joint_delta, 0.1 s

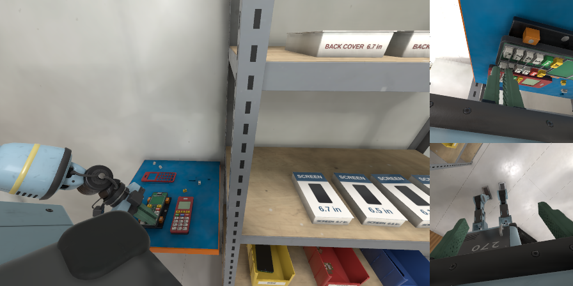R joints 120 31 -53 129 -53 115 -70, 264 -141 358, 0 0 -100, 0 -100 0, 110. L joints 61 111 -82 124 -48 26 -78, 292 432 49, 37 -48 -80, 80 60 1, 7. Torso joints 460. Base. Head 39 32. Camera 150 56 549, 66 54 -52, 63 -78 0

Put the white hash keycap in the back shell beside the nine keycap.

R500500500499499500500500 L500499500499500500500516 B500500500
